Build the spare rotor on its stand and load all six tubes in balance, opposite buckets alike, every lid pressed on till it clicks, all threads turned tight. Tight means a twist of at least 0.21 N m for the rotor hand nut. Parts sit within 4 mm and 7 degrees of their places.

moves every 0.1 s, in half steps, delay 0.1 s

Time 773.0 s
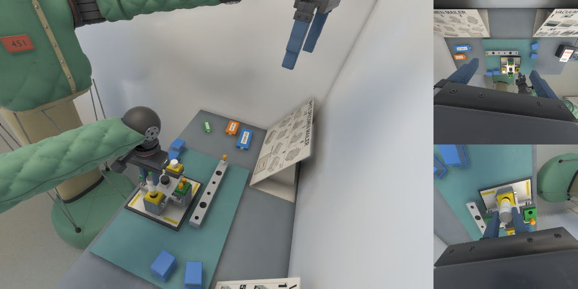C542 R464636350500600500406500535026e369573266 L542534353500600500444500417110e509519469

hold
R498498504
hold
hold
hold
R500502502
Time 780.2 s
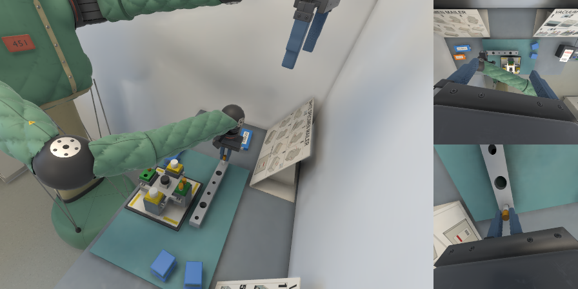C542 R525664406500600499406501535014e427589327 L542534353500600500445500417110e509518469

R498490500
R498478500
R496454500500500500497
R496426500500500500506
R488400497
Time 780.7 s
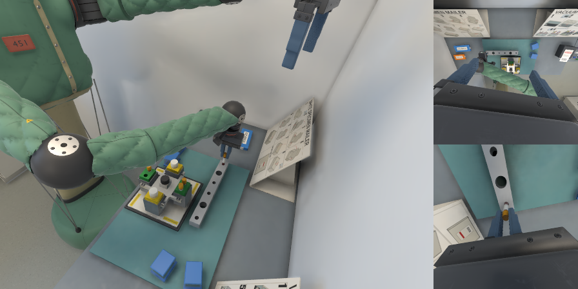C542 R525656405500600499406501535013e428585325 L542534353500600500445500417110e509518469

R471382490
R448386476
R421402459
R400430449
R388456444
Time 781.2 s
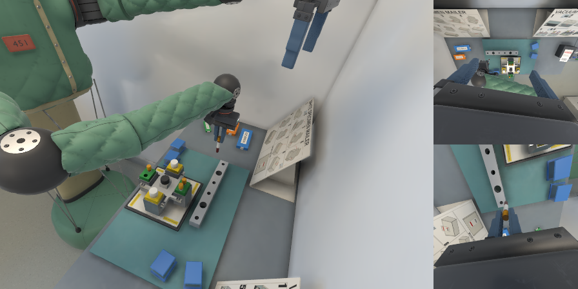C542 R513632400501600499406501535013e424574314 L542534353500600500444500417110e509518469

R384480444
R384494444
R384498444
R382500444
R382500444
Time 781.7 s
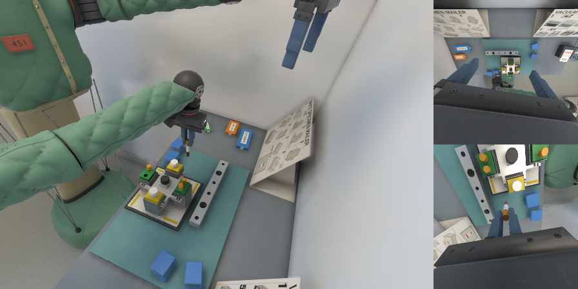C542 R485628385501600499406501535013e406572291 L542534353500600500445500417110e509519469

R380502442
R388500446
R396500449
R417506459
R444520473
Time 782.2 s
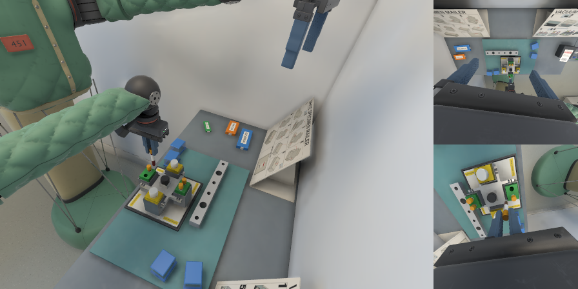C542 R456629371501600499406501534013e380573271 L542533353500600500445500417110e509519469

R469530487
R486534497
R496526502
R498514502
hold
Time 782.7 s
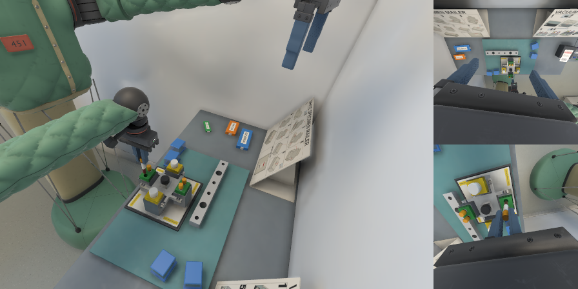C542 R452636369500600499406500535013e376577270 L542534353500600500445500417110e509519469

hold
hold
hold
hold
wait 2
R500504504
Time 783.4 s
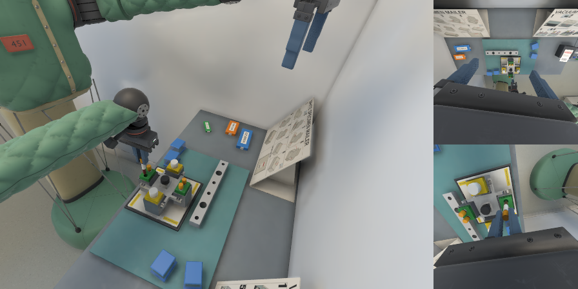C542 R452636369500600499406500535013e376577270 L542534353500600500445500417110e509519469

R500508504
R500510504
R498510502
R498514502
R498520500
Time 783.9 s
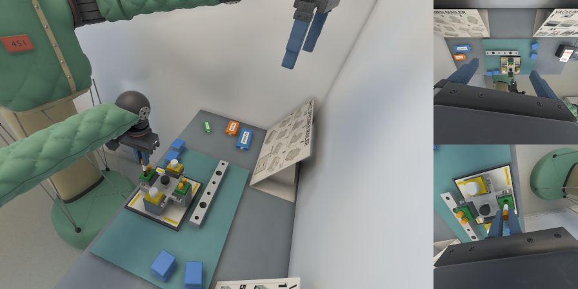C542 R452639369500600499406500535013e376578270 L542534353500600500445500417110e509519469

R498532500
R498542500
R498546502
R498544502
R498534502
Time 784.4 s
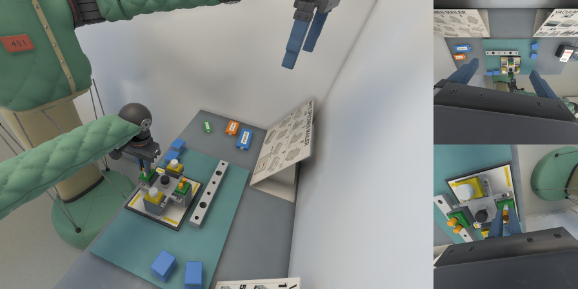C542 R452649369500600499406500535013e375583271 L542534353500600500445500417110e509519469

R498524500
R496512500
hold
hold
hold
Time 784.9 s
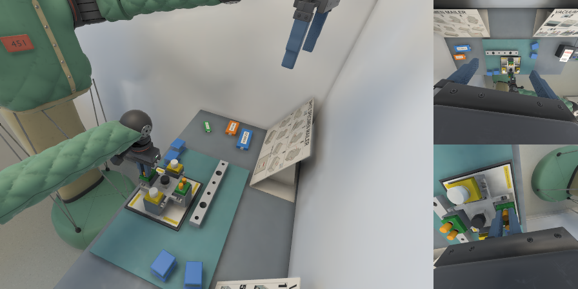C542 R452653369500600499406501535013e375586272 L542534353500600500445500417110e509519469

R498500500500500500540
R498500500500500500540
R498500502500500500540
R498500502500500500540
R498496502500500500528
R498496500
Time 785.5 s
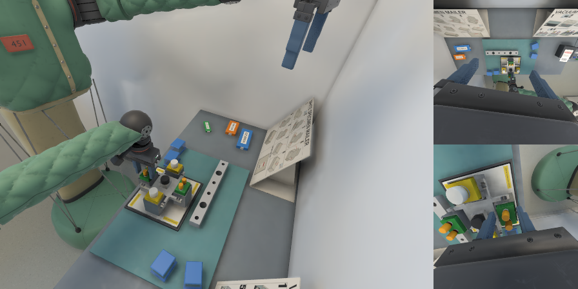C542 R452653369500600499406501534053e375586272 L542534353500600500445500417110e509519469

R498494502
R503484514
R511470531
R525460560500498500500
R537460587500496500500
